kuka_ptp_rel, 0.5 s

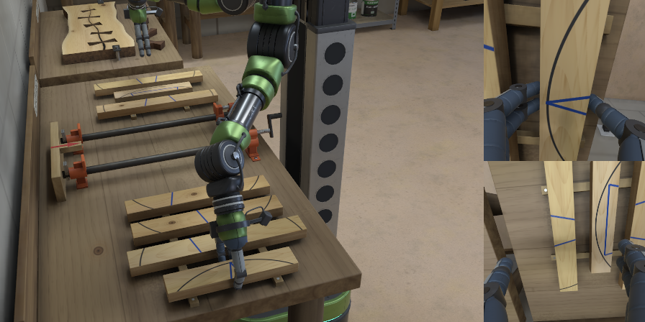R joints 39 -11 109 -32 -73 -126, 321 -482 168, 0 0 -100, 0 100 0, 126, tips 0 -75 146, 12 74 147, -12 74 147. L joints 50 2 72 -34 -46 -123, 320 574 31, 0 0 -100, 1 100 0, 53, tips 0 35 146, 12 -35 147, -12 -35 147. Torso joints 816. Base. Camera 545 1368 799, -26 -81 -52, -95 31 -2

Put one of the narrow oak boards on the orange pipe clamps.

R: PTP_REL {A1 0.08, A2 -0.03, A3 0.03, A4 0.05, A5 0.06, A6 -0.06}
L: PTP_REL {A1 -0.06, A2 -2.51, A3 10.68, A4 3.65, A5 -6.94, A6 -5.60}
L: GRIP(34.4)
L: SET_thumb({thumb_x 0.0, thumb_y -28.0, thumb_z -8.0})
L: SET_index({index_x 0.0, index_y 24.1, index_z -5.3})
L: SET_middle({middle_x 0.0, middle_y 24.0, middle_z -5.2})
